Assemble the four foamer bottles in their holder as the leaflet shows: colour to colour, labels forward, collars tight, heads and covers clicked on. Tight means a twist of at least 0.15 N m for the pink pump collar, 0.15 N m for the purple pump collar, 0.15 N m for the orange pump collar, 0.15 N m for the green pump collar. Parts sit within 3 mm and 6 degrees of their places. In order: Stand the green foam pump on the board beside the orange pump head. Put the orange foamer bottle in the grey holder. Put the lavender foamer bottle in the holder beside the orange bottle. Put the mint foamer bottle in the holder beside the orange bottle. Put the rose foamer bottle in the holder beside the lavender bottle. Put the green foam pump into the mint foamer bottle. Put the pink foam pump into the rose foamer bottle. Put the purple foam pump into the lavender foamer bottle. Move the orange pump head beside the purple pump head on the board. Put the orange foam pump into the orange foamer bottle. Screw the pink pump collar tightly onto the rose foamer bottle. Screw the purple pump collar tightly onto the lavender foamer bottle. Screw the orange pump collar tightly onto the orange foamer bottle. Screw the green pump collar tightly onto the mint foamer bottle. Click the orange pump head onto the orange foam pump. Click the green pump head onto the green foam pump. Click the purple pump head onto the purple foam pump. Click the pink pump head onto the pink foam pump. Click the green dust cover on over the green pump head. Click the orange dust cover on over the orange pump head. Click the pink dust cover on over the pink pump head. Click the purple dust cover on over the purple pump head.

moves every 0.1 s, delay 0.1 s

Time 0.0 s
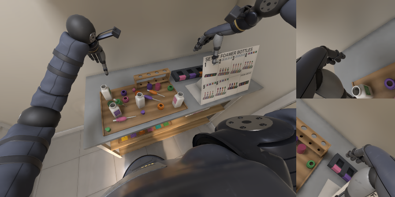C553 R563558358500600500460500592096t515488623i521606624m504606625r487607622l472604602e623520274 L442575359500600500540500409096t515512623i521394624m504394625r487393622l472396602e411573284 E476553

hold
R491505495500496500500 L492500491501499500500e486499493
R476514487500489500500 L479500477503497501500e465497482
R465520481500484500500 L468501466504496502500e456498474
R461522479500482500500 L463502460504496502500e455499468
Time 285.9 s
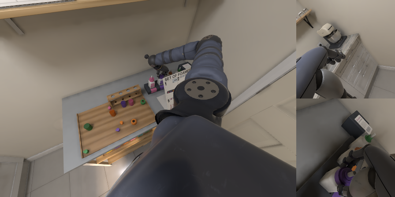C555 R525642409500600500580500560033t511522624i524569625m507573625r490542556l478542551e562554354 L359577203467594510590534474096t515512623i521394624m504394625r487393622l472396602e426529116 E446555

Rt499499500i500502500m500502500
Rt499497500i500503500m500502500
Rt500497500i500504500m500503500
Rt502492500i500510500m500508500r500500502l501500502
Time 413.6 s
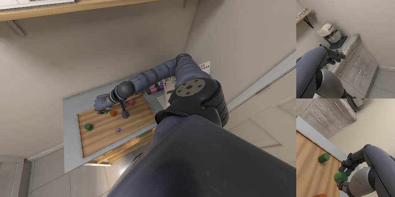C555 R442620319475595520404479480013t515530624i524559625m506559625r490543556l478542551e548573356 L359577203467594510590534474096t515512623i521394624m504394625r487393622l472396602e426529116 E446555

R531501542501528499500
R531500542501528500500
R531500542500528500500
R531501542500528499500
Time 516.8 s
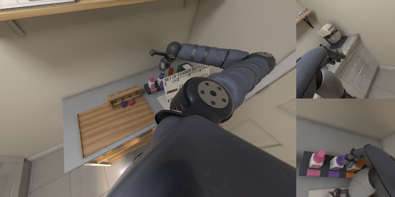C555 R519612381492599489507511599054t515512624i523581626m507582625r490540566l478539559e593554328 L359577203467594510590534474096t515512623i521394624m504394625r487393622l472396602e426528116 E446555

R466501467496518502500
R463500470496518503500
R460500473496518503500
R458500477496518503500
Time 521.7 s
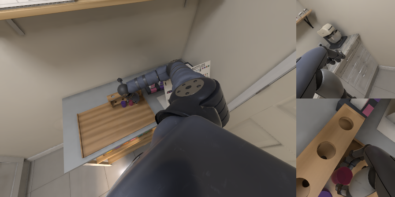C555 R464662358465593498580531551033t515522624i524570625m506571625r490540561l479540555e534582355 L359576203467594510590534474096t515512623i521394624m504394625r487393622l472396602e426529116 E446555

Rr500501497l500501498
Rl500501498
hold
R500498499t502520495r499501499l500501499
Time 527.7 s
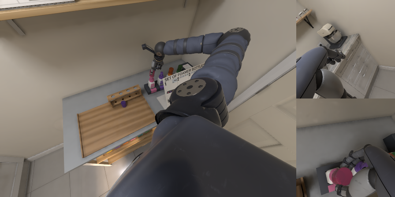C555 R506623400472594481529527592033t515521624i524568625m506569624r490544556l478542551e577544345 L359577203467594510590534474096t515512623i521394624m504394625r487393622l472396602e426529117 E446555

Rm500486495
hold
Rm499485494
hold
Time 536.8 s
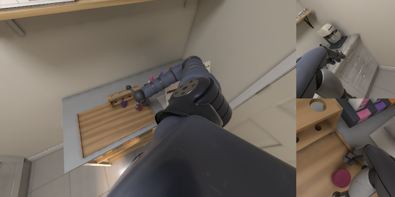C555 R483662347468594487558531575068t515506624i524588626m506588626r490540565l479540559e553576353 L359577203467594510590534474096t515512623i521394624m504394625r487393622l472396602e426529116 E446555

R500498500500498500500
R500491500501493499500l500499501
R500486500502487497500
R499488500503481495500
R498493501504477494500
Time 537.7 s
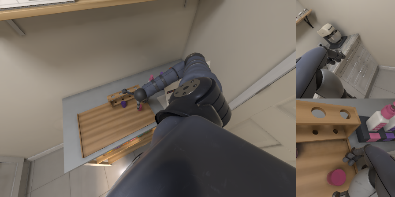C555 R483656347487598483515519597068t515506624i524588626m506588626r490540566l479539560e555571354 L359577203467594510590534474096t515512623i521394624m504394625r487393622l472396602e427529116 E446555

R499495499506476497500
R499495499507476498500
R500496499507475498500
R500496499507475498500
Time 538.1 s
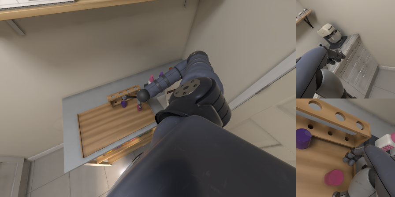C555 R482654347497600491478509597068t515506624i524588626m506588626r490540566l479539560e558568353 L359577203467594510590534474096t515512623i521394624m504394625r487393622l472396602e426529116 E446555

R500495498507475500500
R501496498506479500500
R501498499503488500500
hold
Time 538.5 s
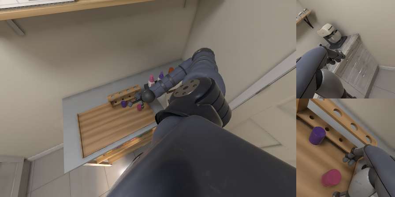C555 R483652347501600500447500585068t515506624i524588626m506588626r490540566l479539560e562565352 L359577203467594510590534474096t515512623i521394624m504394625r487393622l472396602e426529116 E446555

hold
hold
R497509500t500507501i500496500m500494500e493505502
R495517499t500513501i500490500m500488500e488510503
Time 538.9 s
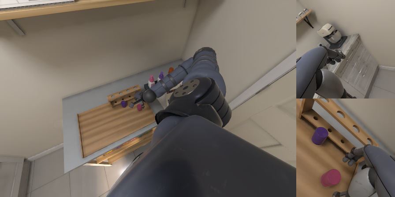C555 R483652347500600500446500584067t515506624i524588626m506588626r490540566l479539560e561566353 L359577203467594510590534474096t515512623i521394624m504394625r487393622l472396602e426529116 E446555

R496519499500501500500t500512500m500488500
R498518500t500509500i500490500m500488500
R499514499t500509500i500487500m500489500
R500508499t500509500i500492500m500494500
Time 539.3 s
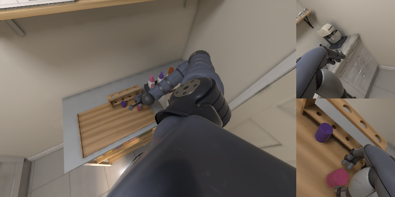C555 R481660346500600500447501585043t515518625i524578626m506575626r490540566l479539560e558569353 L359577203467594510590534474096t515512623i521394624m504394625r487393622l472396602e427529116 E446555

R501504500t500500499i500493499
Rt501510497i499495498m500494497r500501499l500500499
R500502500500500500500t502522494i499489497m500488496r500500497l501500497
R500501500t503532490i498486496m499485494
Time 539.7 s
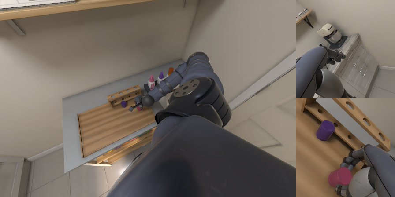C555 R481662346500600500447500585033t515521624i524569625m506569625r490540566l478539559e557571353 L359577203467594510590534474096t515512623i521394624m504394625r487393622l472396602e426529116 E446555

Rt503529491i498488497m499486495r500500497l501501497
Rt503531489i498486496m499485494r500500497l501501497
Rt502523493i498489497m500488496r500500497
Rt502520495i499491498m500490497r500500497l500500498
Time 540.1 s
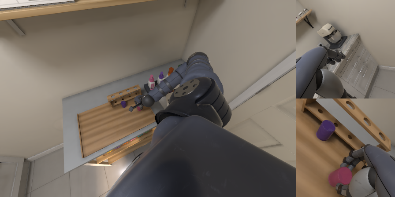C555 R481662346500600500447500585031t515523624i524569625m505569625r490540562l479540555e557571353 L359577203467594510590534474096t515512623i521394624m504394625r487393622l472396602e426529116 E446555

Rt502519495r500500497l500500498
Rt502518496i499492498m500491497l500500498
R500498500t502521495i498490498m500490497r500501498l500501498
R500486500t501517496i499493498m501492497
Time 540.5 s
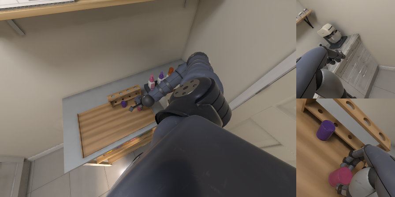C555 R481662346500600500447500585032t515522624i524569625m505569625r490540558l479540553e557571353 L359577203467594510590534474096t515512623i521394624m504394625r487393622l472396602e426529116 E446555

R501471502500501500500r500501499l500501499
R503462506500505500500r499501499l500501499
R505459512500510500500i498492498m500491497
R509463519500514500500t502521494i498490497m499489496r500501499
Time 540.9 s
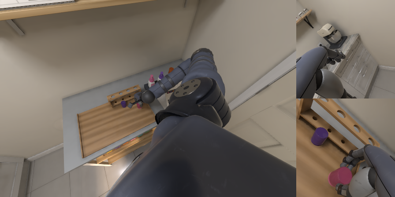C555 R482649348500600500452500588032t515523624i524569625m507570625r490541557l478541551e562563353 L359577203467594510590534474096t515512623i521394624m504394625r487393622l472396602e426529116 E446555

R512470525500517500500t502524493i498488497m499487495r500501499
R513476530500519500500t502523494i498489498m500488496
R515480533500519500500t502520495i499491498m500490497r500502499
R516483535500518500500
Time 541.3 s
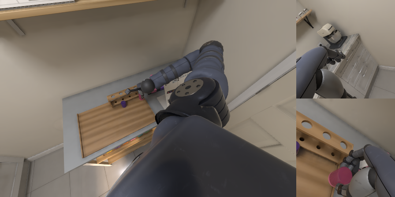C555 R487636359499600500476500597031t515523624i524569625m506569625r490542556l478542551e567556351 L359577203467594510590534474096t515512623i521394624m504394625r487393622l472396602e426529116 E446555

R516484535500518499500t501519495
R516484535500519499500
R516485535500519500500
R516485536501518500500
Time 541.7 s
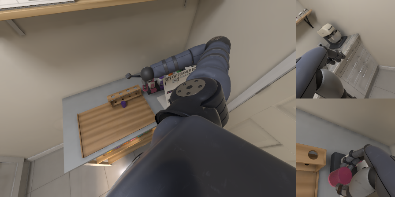C555 R494629375500600500505500600032t514523624i524569625m506570625r490543556l478542551e570552350 L359577203467594510590534474096t515512623i521394624m504394625r487393622l472396602e426529116 E446555

R516484536501518499500t502518496
R516484535500518500500
R516486534500518500500
R515492532500517499500
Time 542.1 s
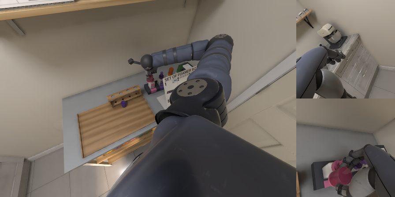C555 R501623389500600500529500596032t514522624i524569625m506569625r490543556l478542551e570551350 L359577203467594510590534474096t515512623i521394624m504394625r487393622l472396602e426529116 E446555

R512498527500513499500
R507500516501507500500
hold
hold
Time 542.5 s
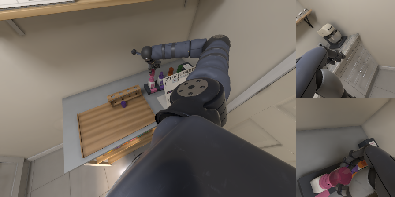C555 R506621400500600500547500588032t514522624i524569625m506569625r490543556l478542551e568552351 L359577203467594510590534474096t515512623i521394624m504394625r487393622l472396602e427529116 E446555

hold
hold
hold
hold
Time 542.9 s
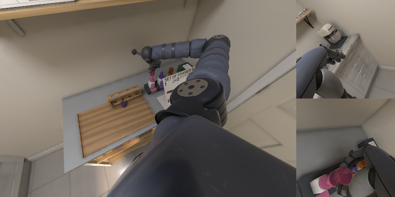C555 R506621400500600500547500588032t514522624i524569625m506569625r490543556l478542551e568552351 L359577203467594510590534474096t515512623i521394624m504394625r487393622l472396602e426529116 E446555

hold
hold
R500501499
R500503499
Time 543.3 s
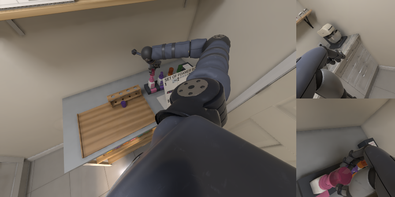C555 R506621400500600500547500588032t514522624i524569625m506569625r490543556l478542551e568552351 L359577203467594510590534474096t515512623i521394624m504394625r487393622l472396602e426529116 E446555

R501504498501500501500
R501505498
R500505498501500501500
R500505499501500501500
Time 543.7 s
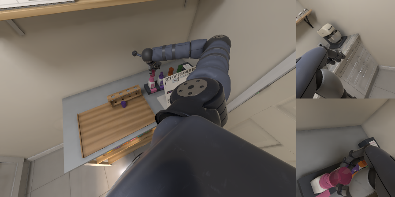C555 R506623399499600502547499588032t514522624i524569625m506569625r490543556l478542551e569552351 L359577203467594510590534474096t515512623i521394624m504394625r487393622l472396602e426529116 E446555

R500505499502500501500
R500506499
R501506499501500501500
R501506500501500501500
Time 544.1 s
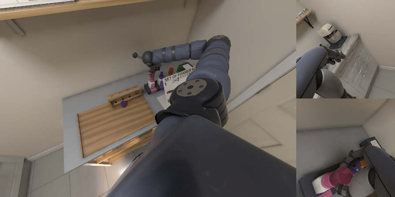C555 R506626399498600504547498588032t514522624i524569625m506569625r490543556l478542551e569552351 L359577203467594510590534474096t515512623i521394624m504394625r487393622l472396602e426529116 E446555

R501505500502500500500
R500505499502500500500
R500505499502500501500
R500506499502500501500
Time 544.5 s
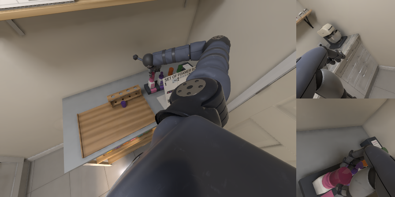C555 R506628399497600506547496588032t514522624i524569625m506569625r490543556l478542551e569553351 L359577203467594510590534474096t515512623i521394624m504394625r487393622l472396602e426529116 E446555

R501506499502500501500
R500505499
R500503500
R500502501
